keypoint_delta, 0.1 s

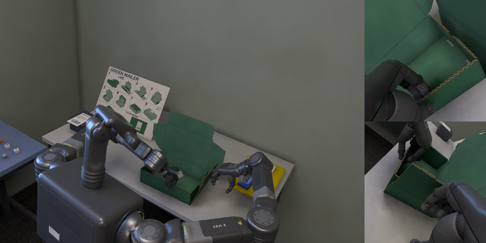R 257 909 1013, -11 99 7, -81 -13 57, 51, tips 15 14 124, 21 77 125, 4 83 126, -13 81 122, -27 83 109. L 49 961 1045, 0 100 0, -53 1 -85, 0, tips 15 -39 123, 23 -51 124, 5 -50 124, -10 -43 55, -22 -42 51. Base. Camera 1016, 5 52 85, 99 -10 0

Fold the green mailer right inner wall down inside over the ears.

R490491518500501502489496500t500499500i501503500m500502500r500500500l500500500 L500507501498500498498500498t502475488i497513494m500511493r500500500l500500500 B500500500
